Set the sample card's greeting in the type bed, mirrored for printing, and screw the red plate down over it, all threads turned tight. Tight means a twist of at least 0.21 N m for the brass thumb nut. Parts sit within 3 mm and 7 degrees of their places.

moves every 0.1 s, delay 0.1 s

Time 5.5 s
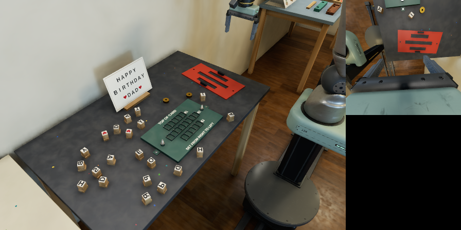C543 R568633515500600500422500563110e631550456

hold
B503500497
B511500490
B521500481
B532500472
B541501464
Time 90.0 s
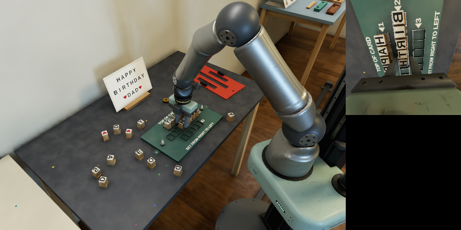C543 R505699444501600500577499436034e533569395

R500486497
R499479493500499500500
R498481482500497500500
R497490465500494500500
R495497449500491500500
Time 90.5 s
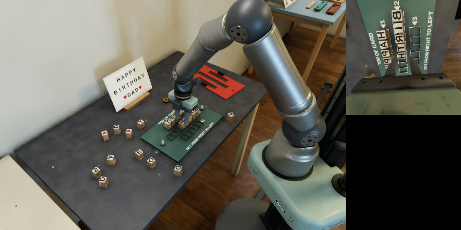C543 R505691438500600500579500439034e540563388

R494499439500490500500
R493501434500490500500
R493503433500489500500
R494506437500489500500
R495509444499491500500
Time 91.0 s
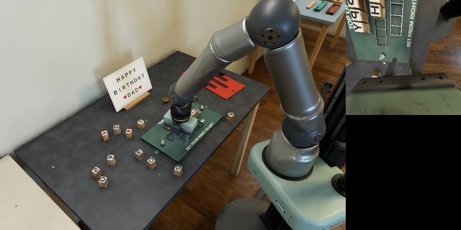C543 R501691403500600500590500456034e547560372

R496510459499494500500
R498507476500496500500
R499503490
R499501497
hold
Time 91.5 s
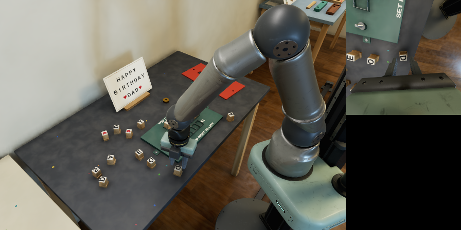C543 R500695388500600500593500464034e547561367

hold
R501505501
R501510501500499500500
R500512501
R500513500
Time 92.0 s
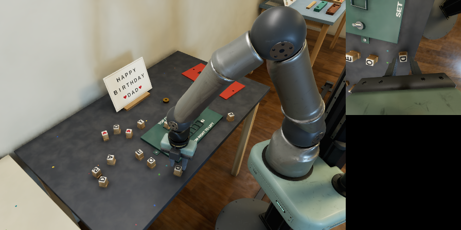C543 R500698388500600500594500465034e544563367

R500511500
R500507500
R500504500
hold
R500501500
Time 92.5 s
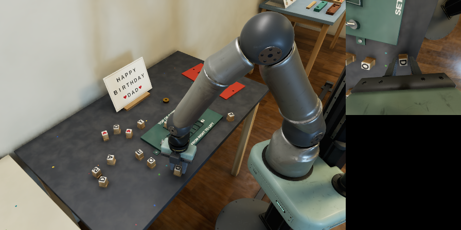C543 R500702388500600500594500465034e541565367

R500501500499500500466
hold
R500500500500500500500
hold
hold
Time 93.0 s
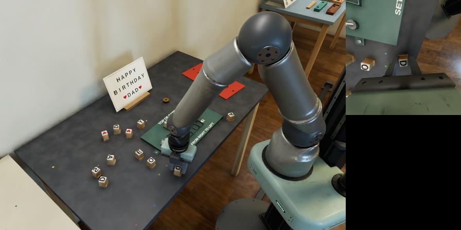C543 R500702388500600500594500465034e540565368

hold
hold
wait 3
R500494504
R500486510500502500500
R501473524500505500500
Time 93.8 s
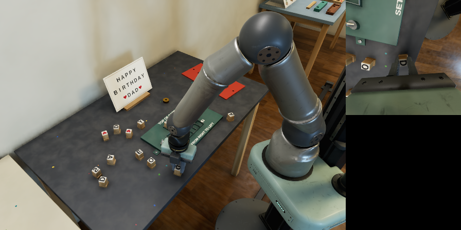C543 R500700389500600499593500464021e542563368

R501463539500507500500
R501465552500509500500
R501474559500511499500
R501488562500512499500
R502500562501511500500
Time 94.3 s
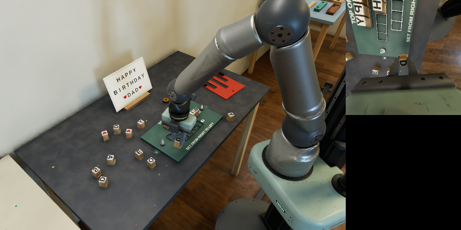C543 R500684415500600499586499449021e547559379

R502508555501510500500
R502511545500509500500
R501509528500505500500
R500505514500502500500
hold
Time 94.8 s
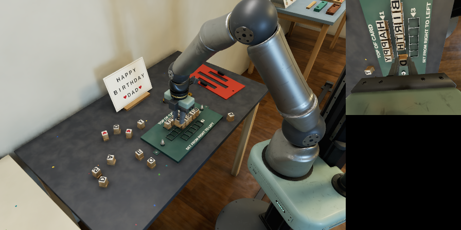C543 R501688438501600499578499437021e538565388

R500501501
hold
R500500500
hold
R500505500
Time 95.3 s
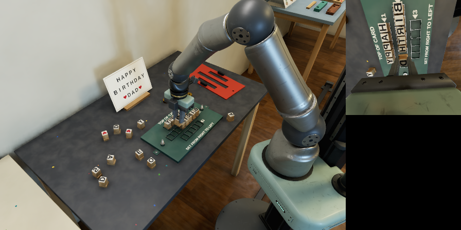C543 R501689439501600499577499437021e538565388

R500511500
R500514500
R500514500
R500513500
R500511500
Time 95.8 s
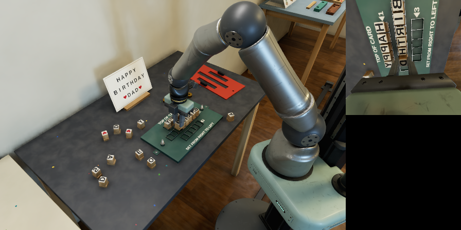C543 R501695439501600499577499437021e533568390

R500508500
R500506500
R500504500
R500503500
hold
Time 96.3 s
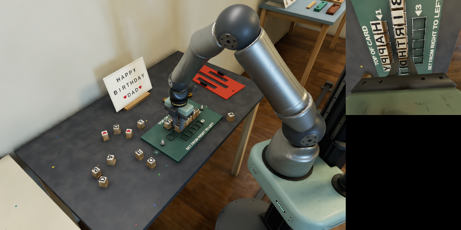C543 R501699439500600499577499437021e532570391

hold
R500500500500500500513
hold
hold
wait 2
R500494500
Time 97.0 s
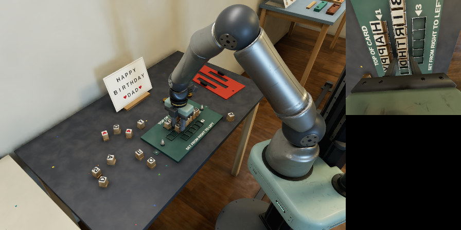C543 R501699439500600499577499437034e532570391

R498487499
R490476494500498500500
R479469488500495500500
R466477479500491500500
R454489472500488500500
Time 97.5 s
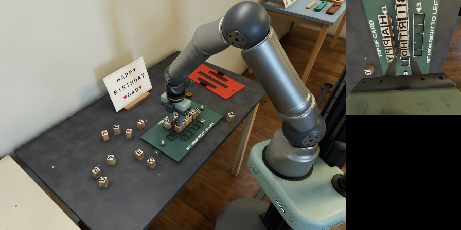C543 R494688435500600499581499441034e536566385

R446497468500487500500
R444499467500486500500
R444500466500486500500
R444501466500486501500
R444504466500486501500
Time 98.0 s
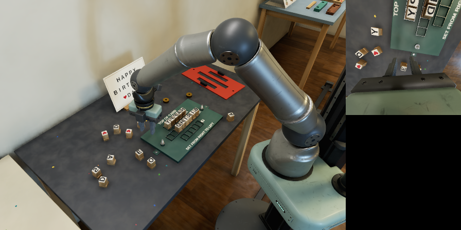C543 R465686417501600499593499464034e525576377

R446509468500487500500
R451516471500488500500
R460520476500490501500
R474516485500494501500
R487510492500497501500
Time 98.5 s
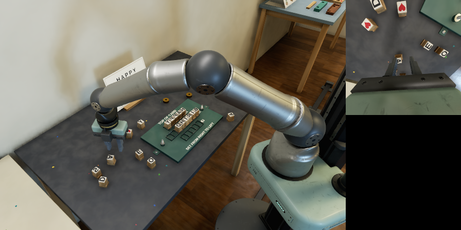C543 R439693401501600500599499485034e512592373

R495504498
hold
hold
hold
R500505500
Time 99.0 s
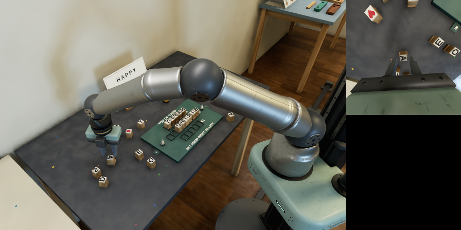C543 R437695400500600500599500487034e512593373

R500509500
R500513500
R501513500
R501511500
R500507500
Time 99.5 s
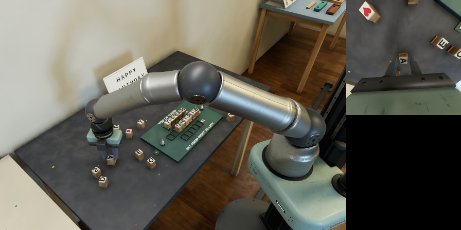C543 R437700400500600500599500487034e510596373

R500504500
R500502500
R500501500
R500501500500499500466
hold
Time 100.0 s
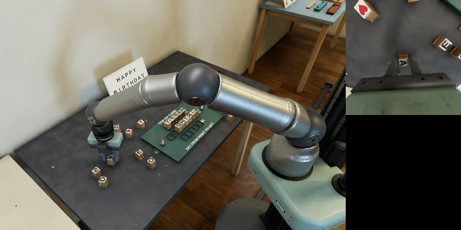C543 R437702400500600500599500487032e510597373

hold
hold
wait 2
R502494502500497500500
R507485504500492500500
R517470509500481500500
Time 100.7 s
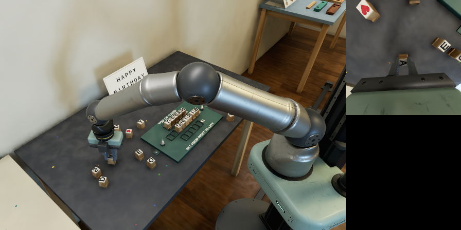C543 R438699401500600500600500493021e511594374

R526461515500468500500
R534464519500458500500
R538476521500453500500
R540488522500451499500
R540496523500451499500
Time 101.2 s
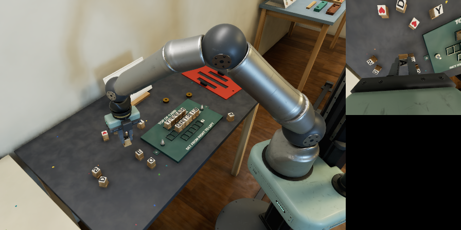C543 R457684411500600500575500566021e527574385

R540500523500450499500
R540500522500450500500
R540500522500450500500
R540500523500450499500
R540502523500450499500
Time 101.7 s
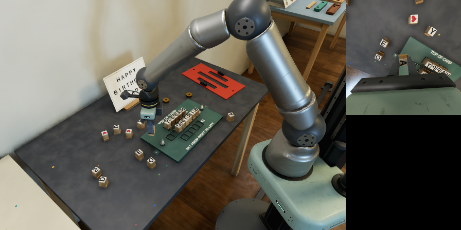C543 R479684424500600500490500599021e541564398

R539504522500451500500
R535507519500456500500
R530510516500463500500
R519509511500476500500
R510505506500487500500
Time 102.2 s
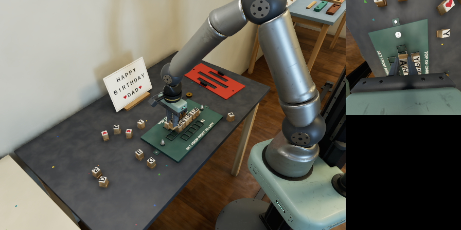C543 R496688434500600500425500567021e550561408

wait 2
R500500500
hold
R500501500
R499506499
R499511499501500499500
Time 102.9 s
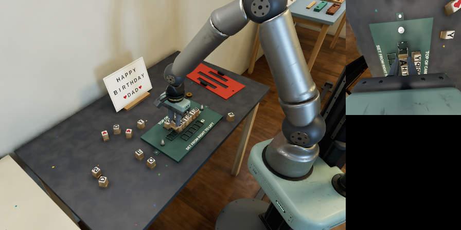C543 R497689434500600500423500563021e549561409

R499514499
R499515499
R500513500
R500511500
R500508500
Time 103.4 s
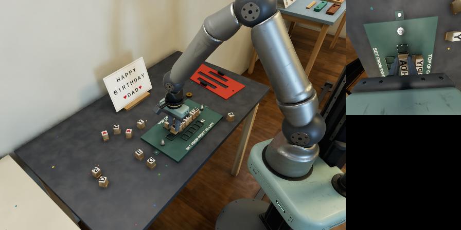C543 R497696434501600501423500563021e544565410

R500506500
R500505500
R500504500
hold
hold
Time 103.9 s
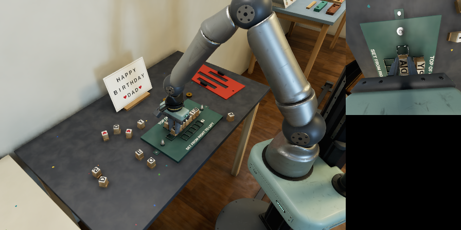C543 R497699434501600501423500563021e543566411

R500500500
hold
hold
hold
R500500500500500500513
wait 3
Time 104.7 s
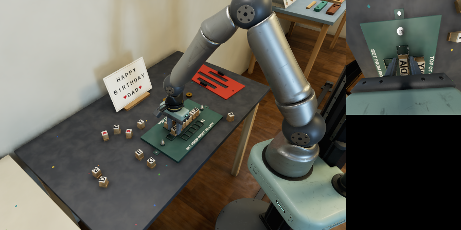C543 R497699434501600501423500563034e543566411

R500499500
R500495500
R499489501
R496481502
R488480505
R473487510
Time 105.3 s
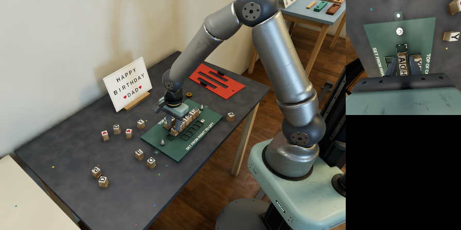C543 R494691435501600501423500563034e546563409

R458497516
R448502520
R445505521
R450509519499499501500
R460511515
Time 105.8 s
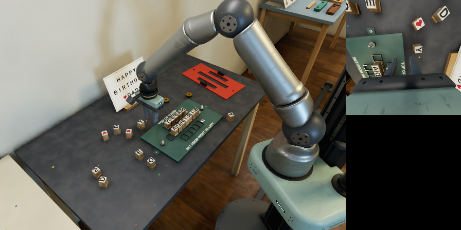C543 R468693445501600500422501563034e531577416

R476508510
R489504504
hold
hold
R500500500
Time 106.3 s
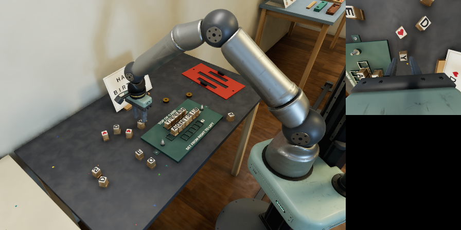C543 R461695448500600500422501563034e527582418

hold
R500502500
R500506500
R499510500
R499513500
R500513500
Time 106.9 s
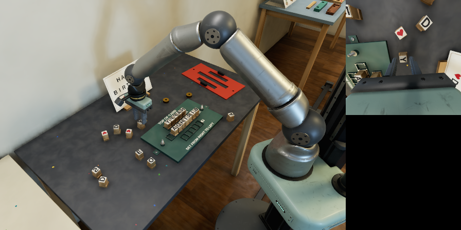C543 R461699448500600500422500563034e526584419

R500510500
R500506500
R500503500
R500502500
R500501500500500500466
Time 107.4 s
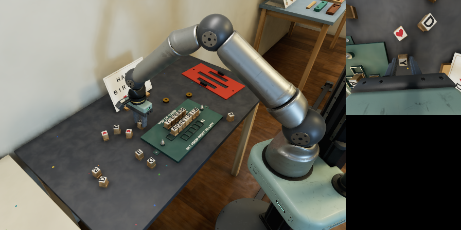C543 R461702448500600500422500563034e524586419

hold
hold
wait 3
R504495498
R509486495
R521472488
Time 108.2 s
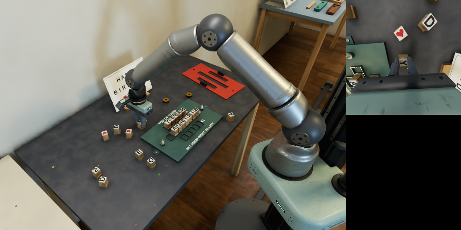C543 R462701447500600500422500563021e526583418

R534462481
R544466474500501500500
R549478471
R547494473
R540506478
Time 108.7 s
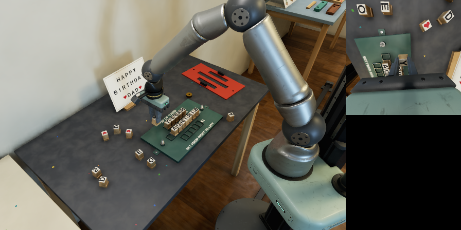C543 R483686435499600500423499563021e545564408

R526509486
R513505493499501499500
R505502497
hold
hold
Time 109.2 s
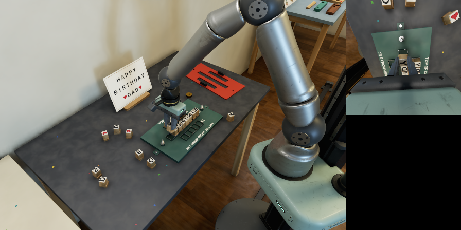C543 R493689429500600499423501564021e548562407

hold
R499505500
R499511500501499499500
R499515500
R499515500
